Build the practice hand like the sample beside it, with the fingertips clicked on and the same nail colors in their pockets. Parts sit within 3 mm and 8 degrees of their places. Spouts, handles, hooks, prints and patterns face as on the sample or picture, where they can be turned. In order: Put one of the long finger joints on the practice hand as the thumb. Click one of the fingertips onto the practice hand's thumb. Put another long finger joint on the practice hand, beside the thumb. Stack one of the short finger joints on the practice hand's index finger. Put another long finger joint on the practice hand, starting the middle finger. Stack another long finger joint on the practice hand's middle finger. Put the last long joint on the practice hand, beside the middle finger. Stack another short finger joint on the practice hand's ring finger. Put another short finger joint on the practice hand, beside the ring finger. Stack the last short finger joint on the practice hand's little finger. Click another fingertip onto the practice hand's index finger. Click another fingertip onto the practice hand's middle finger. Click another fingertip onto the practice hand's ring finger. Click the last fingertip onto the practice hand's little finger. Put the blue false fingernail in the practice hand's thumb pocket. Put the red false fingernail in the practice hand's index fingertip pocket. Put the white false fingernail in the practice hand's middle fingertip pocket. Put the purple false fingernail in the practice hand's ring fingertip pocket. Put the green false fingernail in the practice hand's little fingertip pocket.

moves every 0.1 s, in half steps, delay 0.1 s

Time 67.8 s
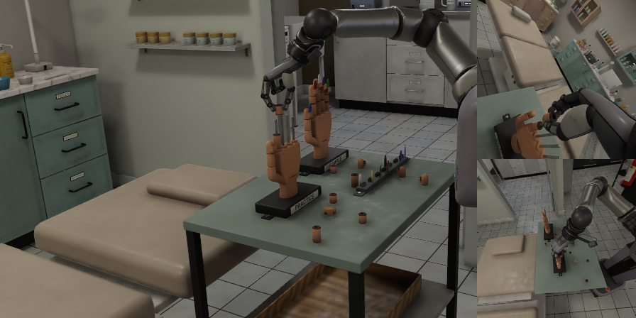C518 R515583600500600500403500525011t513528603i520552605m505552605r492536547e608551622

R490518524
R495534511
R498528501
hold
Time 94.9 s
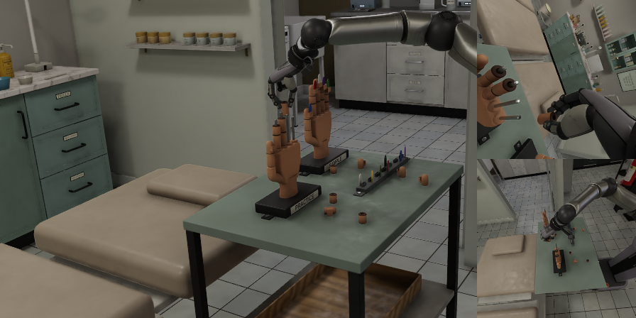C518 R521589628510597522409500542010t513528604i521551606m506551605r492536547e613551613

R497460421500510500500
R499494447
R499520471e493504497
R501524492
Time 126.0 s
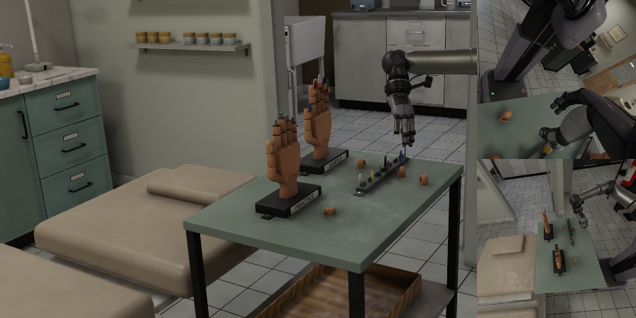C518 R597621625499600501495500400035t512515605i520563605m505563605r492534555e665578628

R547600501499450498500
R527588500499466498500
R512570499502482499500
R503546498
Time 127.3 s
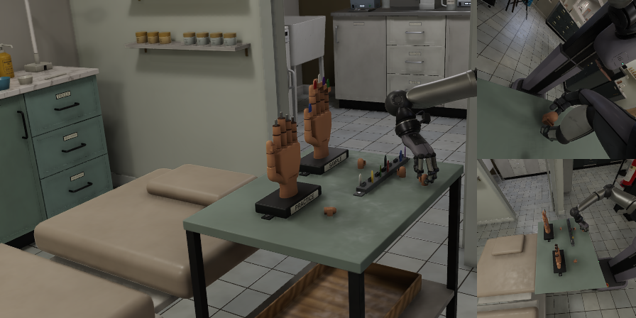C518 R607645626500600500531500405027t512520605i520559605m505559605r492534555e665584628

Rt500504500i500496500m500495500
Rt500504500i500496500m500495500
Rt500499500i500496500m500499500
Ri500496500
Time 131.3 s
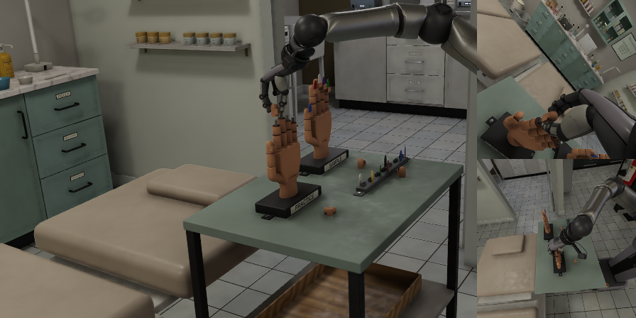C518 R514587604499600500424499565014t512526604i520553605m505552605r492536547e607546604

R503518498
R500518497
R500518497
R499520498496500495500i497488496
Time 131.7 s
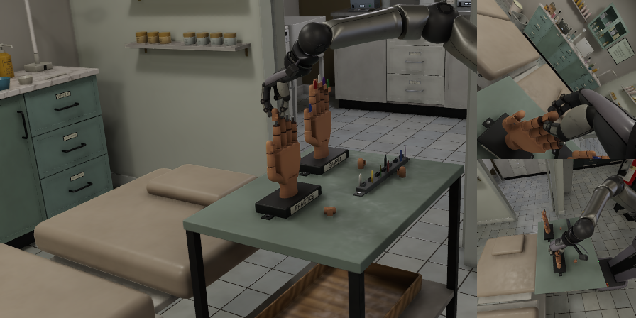C518 R514590604496600504424495564013t512526604i521552605m504552605r492536547e608546606

R498524501494500492500
R496526501
R496528501
hold
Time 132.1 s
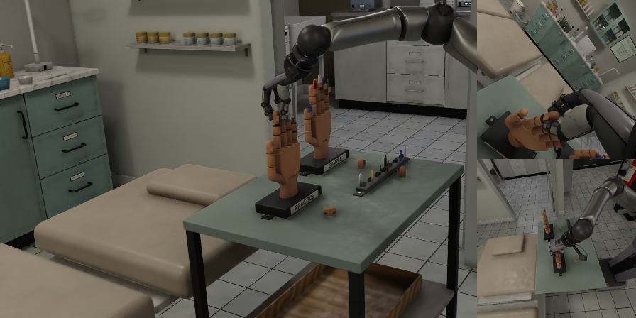C518 R514591604498600502424498565013t512526604i521551605m504551605r492536547e607547606

hold
hold
R496524501501496487500
R494528499503494480500
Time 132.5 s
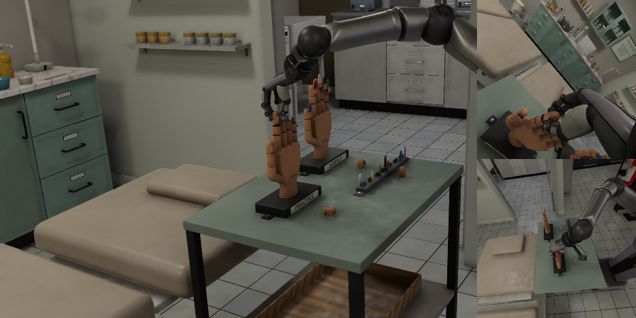C518 R515592604498600502424498564013t512526604i521551605m504551605r492536547e607547606

R494534499502496482500e475520493
R496538501501498487500
hold
hold
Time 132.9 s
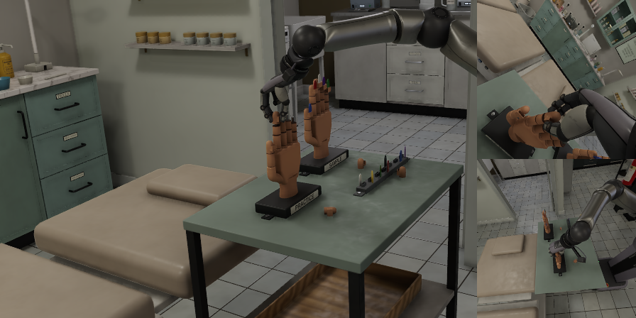C518 R514593604505600503422502563012t512526604i521551604m504551604r492536547e604549604

R496520501
R497506500
R497500500
R497494500
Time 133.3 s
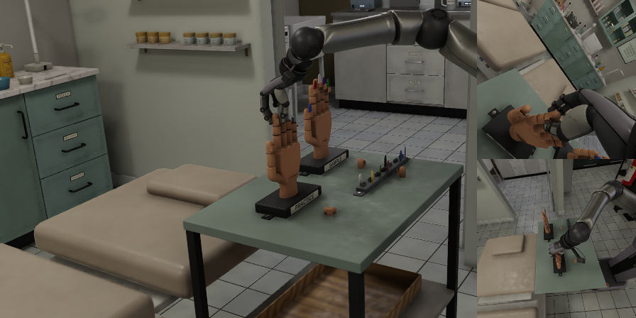C518 R514594604507600503422503563012t512526604i521551605m504551604r492536547e604549604

R497492500
R497490500
hold
hold
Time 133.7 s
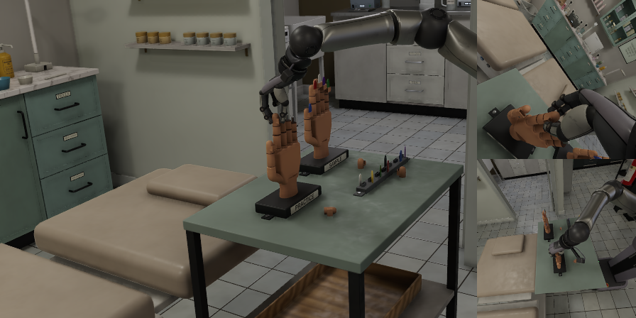C518 R514593604508600503422504563013t512526604i521551605m504551605r492536547e604549604

hold
Rt502514495i499495498m501493497
R499494498t499500500i500499500m500499500
Rt500499500i500502500m500502500
R499494498t500498500i500503500m499503500
R499492498t500498500i500504500m500504500
R500488497t500493499i500508500m500508500r500499502
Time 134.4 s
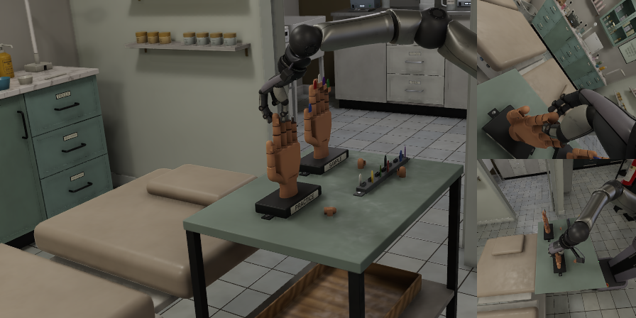C518 R514593604507600503422504563018t512523605i521553605m504553605r492536547e604549603

R500474497t501491499i499508500m501509500r500499504
R504456499500498500500t501493500i499507500r500498505
R518444514500492500500t501497500m501504500r500499505
R535444531500484500500r500499504
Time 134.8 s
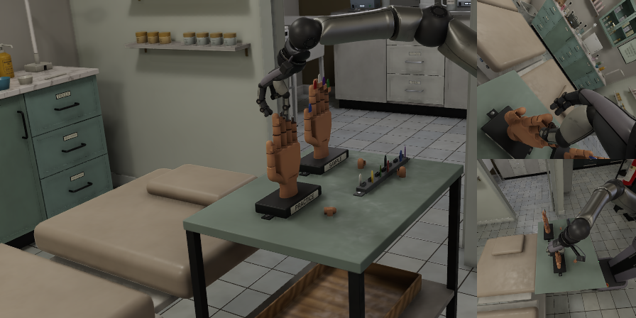C518 R514588604507600503422504562035t512514604i520562605m504562605r492534551e604547603

R562466559498474501500t500501500r500500503e572500559
R582492579500464503500r500500502e596518581
R593520591498456504500e610536591
R595536594498450501500e614550583
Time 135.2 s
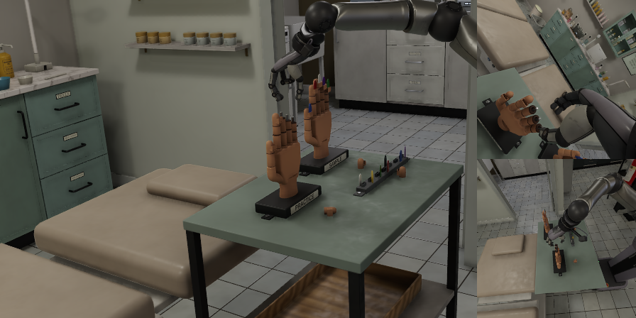C518 R524583615506600504413503549036t513515604i520563605m505563605r492534555e614547611

R591548589498446501500e609562572
R589556586498442501500
R588562585497440502500
R587566583497438502500
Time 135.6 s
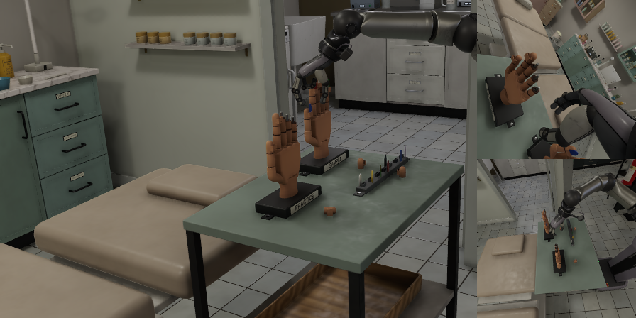C518 R540591631504600504402503518036t513515604i520563605m505563605r492534555e633556624

R584572582497436502500
R583576581498436501500
R579580579498438501500
R578584577498438501500e513554511
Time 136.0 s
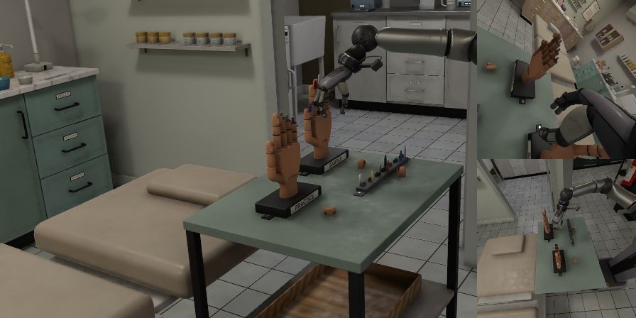C518 R555604646501600503402502481036t513515604i520563605m505563605r492534555e646568629

R573588573498442501500e499554508
R570594570498444501500
R564602562500450500500
R556608553499454498500
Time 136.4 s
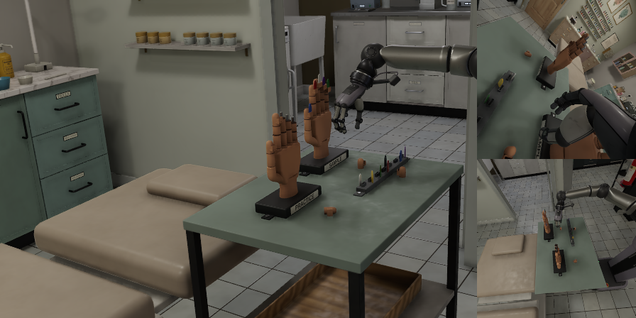C518 R567620659500600501414500449036t513515604i520563605m505563605r492534555e647577630

R541608540499462498500
R526602526500472500500
R514584512500482500500
R507562503
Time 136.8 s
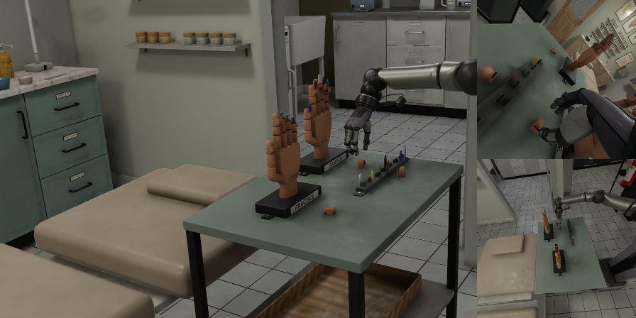C518 R574638666500600500427500432036t513515604i520563605m505563605r492534555e639584630

R502534499
R500514497
hold
hold
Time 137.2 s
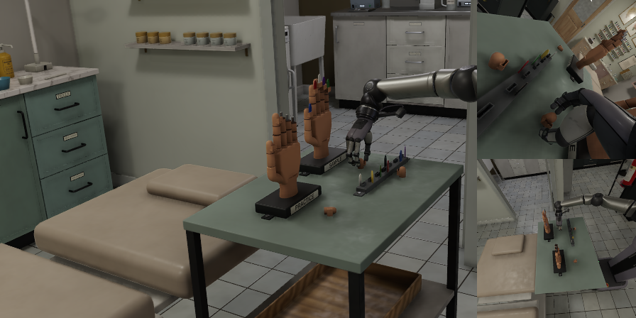C518 R575645666500600500428500430036t513515604i520563605m505563605r492534555e636588630

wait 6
R500500500t500505500i500496500m501495500
R500502500
Rm500495500
Rt500504500i500496500m500495500
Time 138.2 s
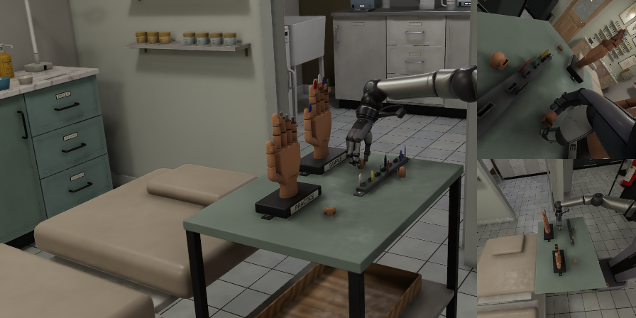C518 R575645666500600500428500430030t513518604i520560605m506560605r492534555e636588630

Ri500496500m500495500
Rt500503500m500495500
Rt500503500i500496500m500495500
Rt500503500i500496500m500495500
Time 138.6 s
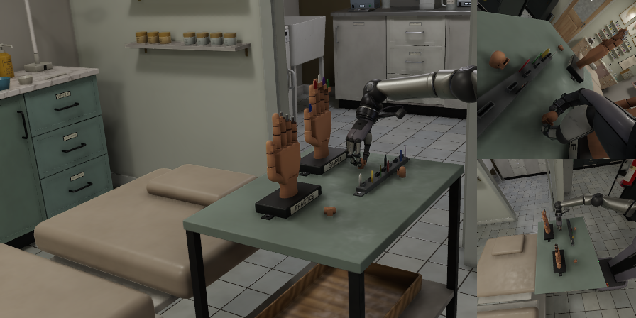C518 R575645667500600500428500430021t513522604i520556605m505554605r492534555e636588630

Rt500499500m500499500
R500494497i500496500
R500478497t500502500i500501500m500498499
R499456496501502502500t501510498i499498499m500495498r500500499
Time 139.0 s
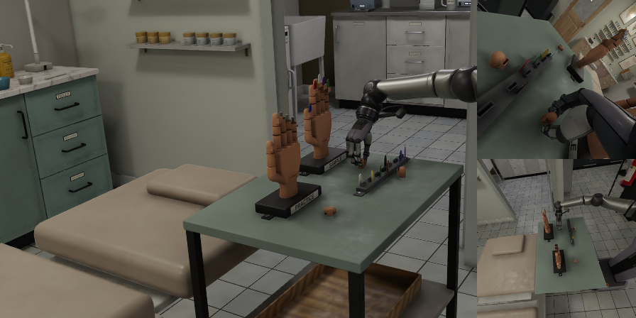C518 R575645666500600500428500430019t513521604i520553605m505552606r492534555e636588630

R493424490501510502500t501515496i499496498m499493497r500500497
R486400483500520500500t501510498i499496499m499495498e540462504
R472388468500532500500t500510498i499495499m500494498e547458503
R461388456500540500500t500511497r500500498e547460501
